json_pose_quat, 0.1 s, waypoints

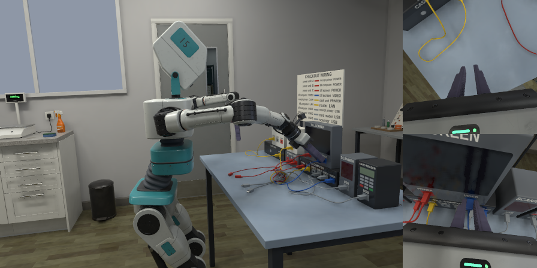R 711 -103 121, 71 13 -69, 18 -98 0, 19. L 411 383 143, 10 -2 -99, -20 -98 0, 22. Base. Camera 190 -1325 444, -1 99 -15, 100 0 -5
{"right": {"position": [0.711, -0.103, 0.121], "rotation": [0.034, -0.916, -0.082, -0.391], "gripper": 0.019}, "left": {"position": [0.411, 0.383, 0.143], "rotation": [0.007, 0.993, -0.102, 0.052], "gripper": 0.022}, "base": [0.000, 0.000, 0.000]}

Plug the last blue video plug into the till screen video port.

{"right": {"position": [0.708, -0.103, 0.121], "rotation": [0.030, -0.919, -0.078, -0.385], "gripper": 0.029}, "left": {"position": [0.411, 0.384, 0.143], "rotation": [0.007, 0.993, -0.102, 0.057]}, "base": [0.000, 0.000, -0.001]}
